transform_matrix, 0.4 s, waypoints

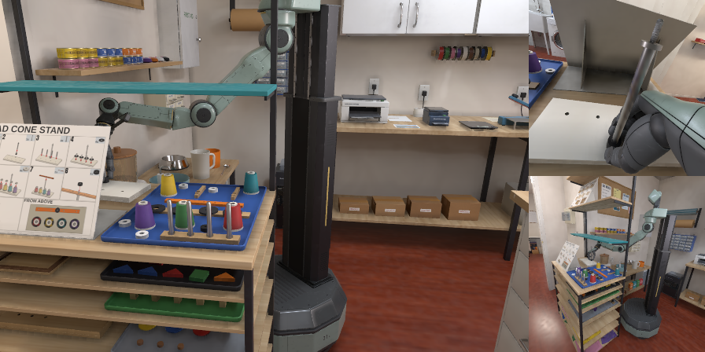R 756 -93 903, -13 35 -93, 94 35 0, 20, tips 20 36 149, 31 76 150, 8 76 149, -13 48 80. Base. Camera 1096 1293 1327, -57 -76 -31, -80 60 0
matrix: -0.323 0.938 -0.126 0.756 0.871 0.347 0.349 -0.093 0.371 0.003 -0.929 0.903; gripper: 0.020; thumb: 0.020 0.036 0.149; index: 0.031 0.076 0.150; middle: 0.008 0.076 0.149; ring: -0.013 0.048 0.080
base: 0.000 0.000 0.000

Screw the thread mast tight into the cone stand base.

matrix: 0.070 0.997 0.030 0.754 0.927 -0.076 0.369 -0.093 0.370 0.002 -0.929 0.903; gripper: 0.002; thumb: 0.022 0.056 0.143; index: 0.029 0.066 0.147; middle: 0.008 0.068 0.146; ring: -0.013 0.048 0.074
